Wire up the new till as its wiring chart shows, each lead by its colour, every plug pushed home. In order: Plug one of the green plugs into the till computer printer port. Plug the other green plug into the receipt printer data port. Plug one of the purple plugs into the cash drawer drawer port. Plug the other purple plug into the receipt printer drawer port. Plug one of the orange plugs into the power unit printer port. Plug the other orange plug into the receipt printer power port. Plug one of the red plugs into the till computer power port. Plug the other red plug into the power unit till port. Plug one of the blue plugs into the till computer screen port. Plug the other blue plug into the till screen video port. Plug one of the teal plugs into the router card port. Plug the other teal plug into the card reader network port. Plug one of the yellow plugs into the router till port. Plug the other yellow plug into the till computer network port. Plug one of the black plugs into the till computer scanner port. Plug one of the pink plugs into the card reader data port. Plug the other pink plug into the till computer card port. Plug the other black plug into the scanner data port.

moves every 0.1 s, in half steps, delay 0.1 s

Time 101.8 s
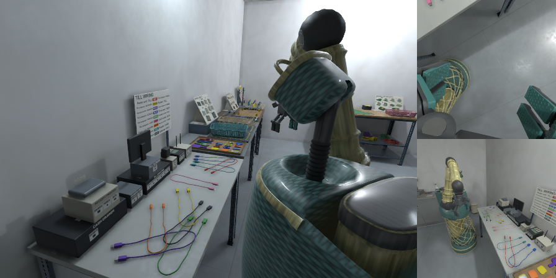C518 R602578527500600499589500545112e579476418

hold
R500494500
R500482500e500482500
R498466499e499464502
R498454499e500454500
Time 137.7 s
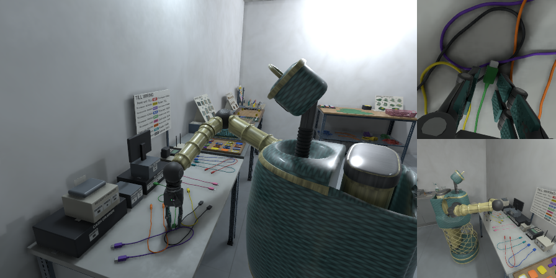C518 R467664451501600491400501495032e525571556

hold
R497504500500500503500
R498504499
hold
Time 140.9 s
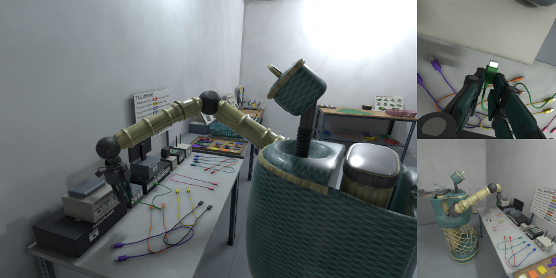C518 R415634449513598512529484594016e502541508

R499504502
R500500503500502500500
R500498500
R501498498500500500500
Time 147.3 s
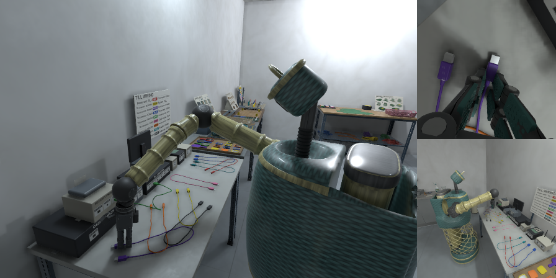C518 R424665420492600497469501595014e495558509

R512444504499502502500e520466513
R526418505500506500500e531448516
R543400510500508500500e543434525
R554392515500510500500e554428531
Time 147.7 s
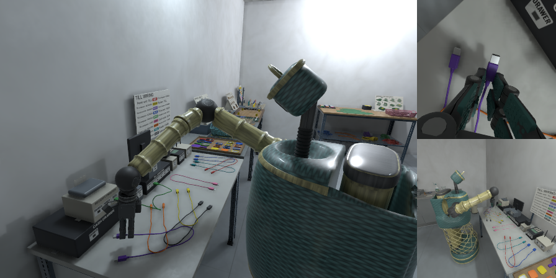C518 R427651421490599497472500596014e499551512

R560386517500512500500e563426533
R562384517500512500500e567428531
R561382519500512500500e570430530
R558380516500512500500e571432529
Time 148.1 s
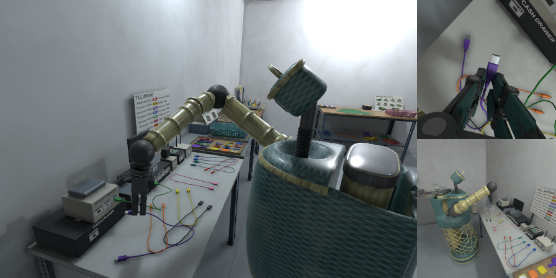C518 R440627425488599498480500598014e512535518

R554378515499512502500e572436524
R551378516498512503500e576438522
R546376515498510506500e577442518
R543372513500510507500e576444512
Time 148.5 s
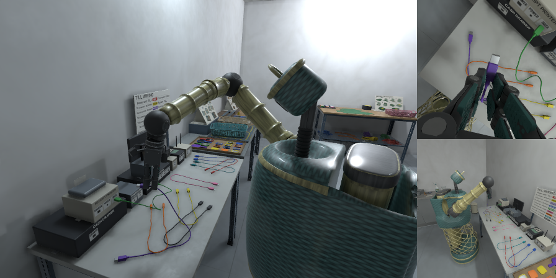C518 R451601429485599498489500599014e529521524

R537370511500510510500e574448506
R531370509500510510500e573450503
R528370509499510512500e571454499
R527368508500510513500e568456496
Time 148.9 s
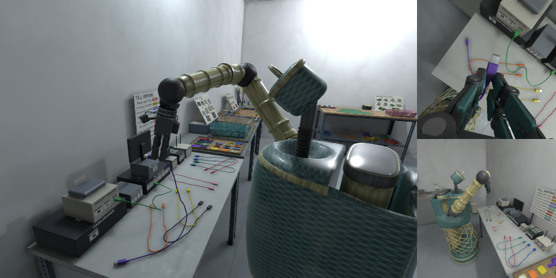C518 R459573431477597499496500600014e545509526

R525370507500510513500e564460491
R521374506502508511500e558462486
R516384505501508508500e546468485
R512392504501506506500e533474483
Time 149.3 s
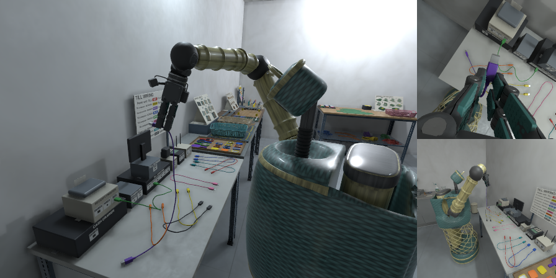C518 R465545433468595501503500600014e559500524

R506402502499504504500e523478480
R503410500500504503500e515480476
R501414498e508482473
R498416499e505482471
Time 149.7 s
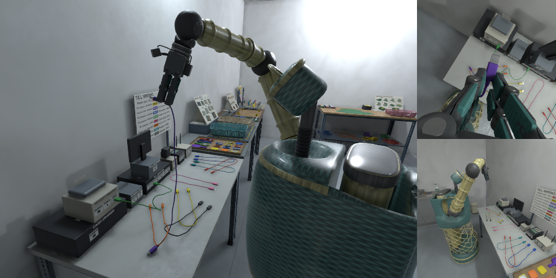C518 R466524434466594502506500600014e565495520

R500416500500502500500e506482469
R500416500e503484467
R500418497500502500500e499484464
R500420497e499484464
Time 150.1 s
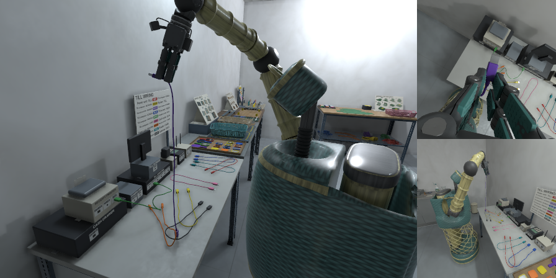C518 R466506434466594502507501600014e566492514

R500436500502502501500e499486472
R500456500e499490479
R500478500
hold
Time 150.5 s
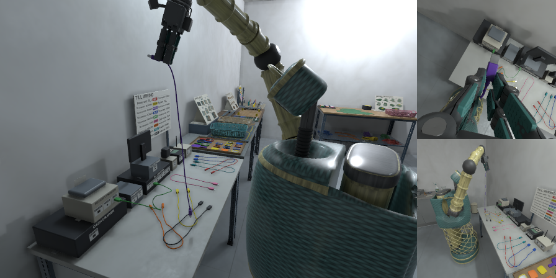C518 R466493433466594503508500600014e565489508

hold
R496514492
R492530481
R487550470e486506499
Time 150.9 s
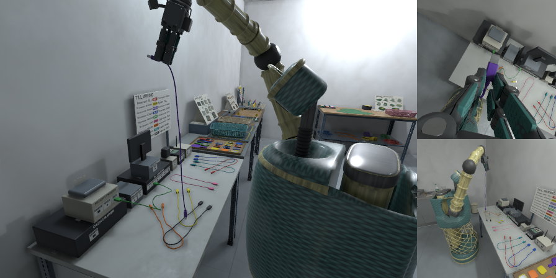C518 R466495432466594503508500600014e565489507

R483564462e481508498
R481572458e479506494
R482570454e477504490
R483558447e473502479
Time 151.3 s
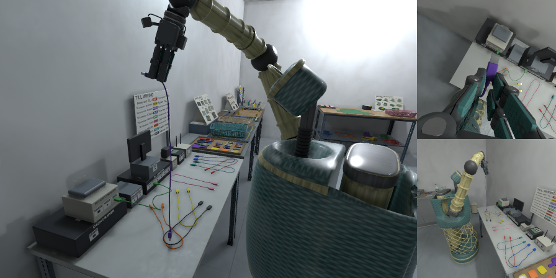C518 R462509424466594503509500600014e562490506

R477544437e467500465
R470526424e459498444
R465512411e457498427
R462508404e454498418
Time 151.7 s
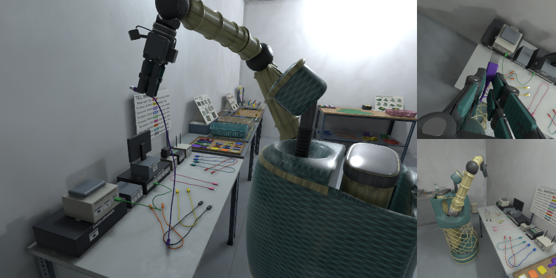C518 R456517410466594503509500600014e554490498

R462510404e456500416
R461526415e459506429
R462548431e461512445
R467570455e465516471
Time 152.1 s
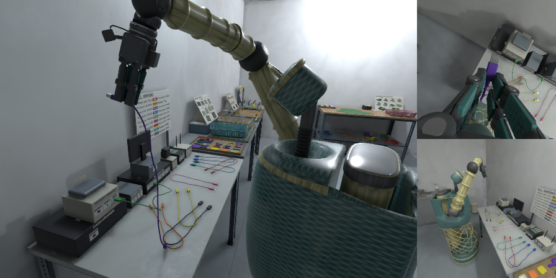C518 R448522390466594503509500600014e545490480

R470586477e469518494
R472602494e470520510
R472614504498500499500e468524516
R474624511498502496500e464528518
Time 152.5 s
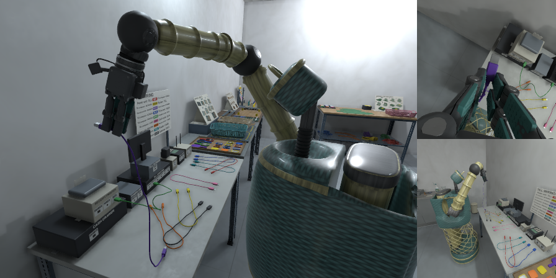C518 R441542385466594503509500600014e537494477

R478624516499502494500e461530521
R481624526499502492500e459534524
R483624532498504489500e458538526
R484624538498504486500e457542527
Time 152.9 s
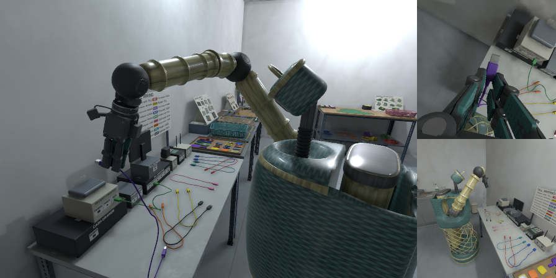C518 R436569389471596503511500599014e529500481

R485624539498504486500e457544527
R488624539498504486500e455548526
R488622539498504486500e453550525
R485622539498504486500e455554523
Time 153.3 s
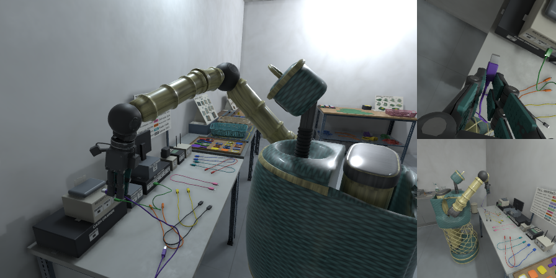C518 R433596398482598502514500599014e519510487

R483622540500504487500e454558521
R477618537498506489500e454560515
R469610537499508492500e456558512
R458602536499510494500e457558507
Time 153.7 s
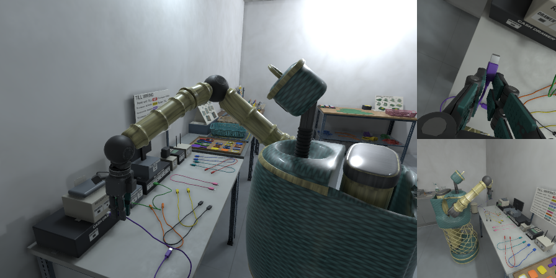C518 R429622406491600501518500598014e509523491

R446594535500510497500e457560500
R439586534500512500500e461558495
R437580533500512500500e463556492
R444572528500510503500e467552490
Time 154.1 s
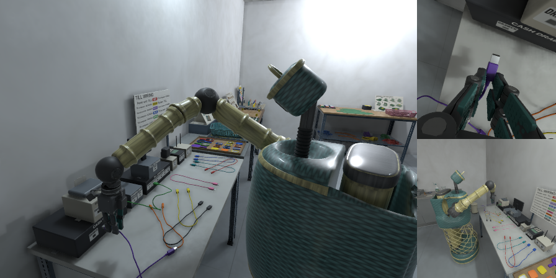C518 R417643414495600501526500597014e499536492

R451566521500506503500
R465550513500504503500
R478534506
R492516501
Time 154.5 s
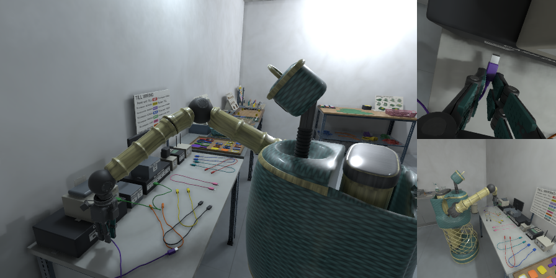C518 R408656418494600501530500595014e493547490

R497504500
hold
hold
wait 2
R512496497
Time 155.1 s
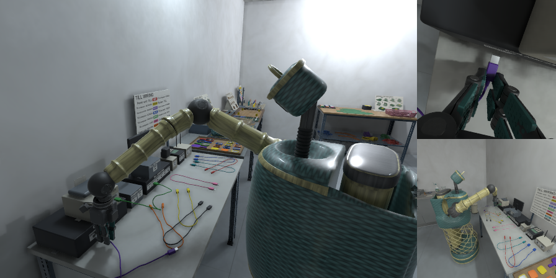C518 R407657418494600502530500595014e492548489

R524494495
R529492492e508486506
R526490492
R518482496500500497500
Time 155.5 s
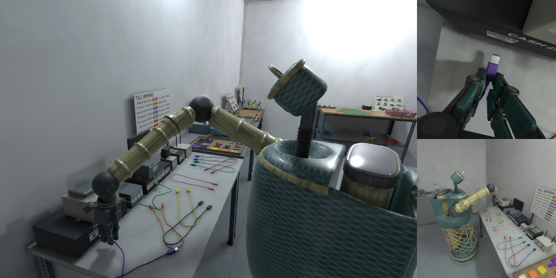C518 R412656416493600502530501595014e494546490

R513472500
R527480508499500494500
R544498515498500493500e514490528
R548524516498500493500e507502530
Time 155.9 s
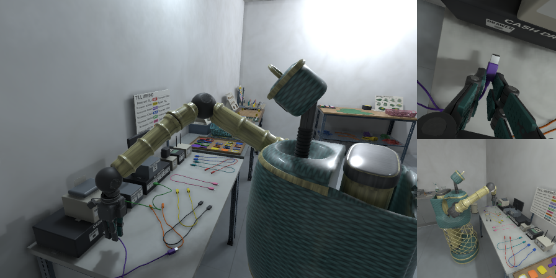C518 R417652417496600501530500595014e496542492

R545542514499500492500e500512523
R530546507e493518512
R512538504500500497531
R505522504
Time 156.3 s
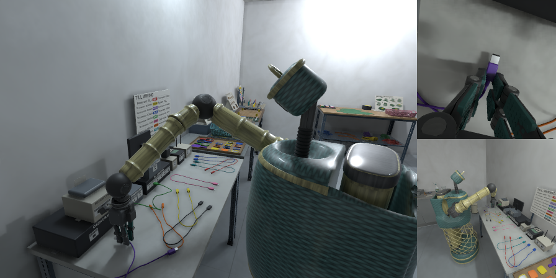C518 R425660420500600500530500595014e497544497

hold
hold
R500496500
R500484500
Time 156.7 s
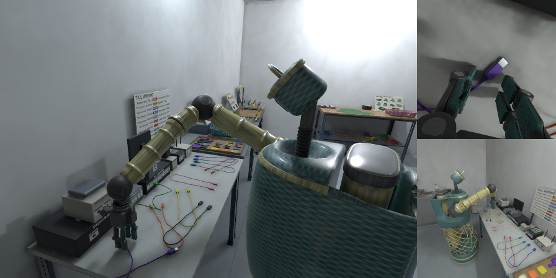C518 R425662420500600500530500595045e496545497

R500464500
R500436497e518472506
R500420497e522466507
R500430500e521470506
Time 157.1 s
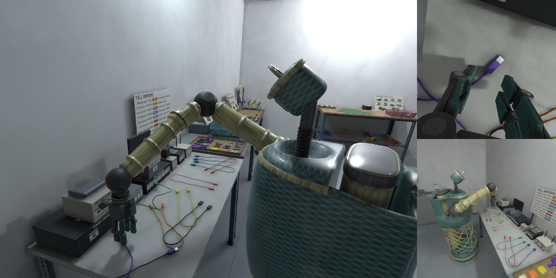C518 R425652420500600500530500595045e498541498

R500452500e515480504
R500478500
hold
hold
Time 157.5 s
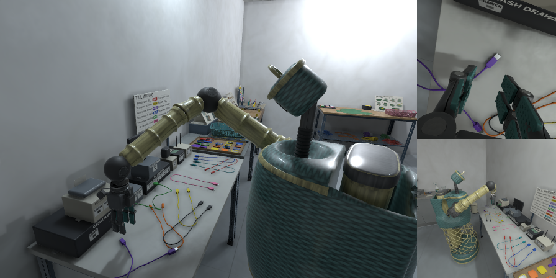C518 R425643420500600500530500595045e502536498

R500500500
hold
R500492500
R500476500500504500500
R501480498502518504500
R501506498504540508500e509470472
